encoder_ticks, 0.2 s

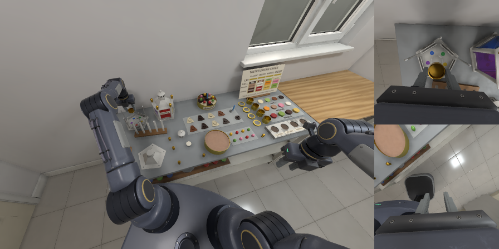R joints -27 -11 -29 118 -27 72 6, 301 -308 314, 0 0 -100, 0 -100 0, 35. L joints 33 55 -2 43 -15 66 -4, 570 567 145, 9 4 -100, 44 -90 0, 43. Torso joints 561. Base. Head 14 52. Camera 46 19 787, 60 15 -79, 24 -97 0
1745,1928,1713,3395,1745,2866,2119,35,2419,2670,2026,2532,1874,2805,2002,43,561,0,0,2048,2205,2639

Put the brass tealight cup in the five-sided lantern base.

1745,1928,1714,3396,1745,2866,2119,35,2432,2710,2023,2544,1873,2748,2002,40,561,0,0,2048,2205,2639
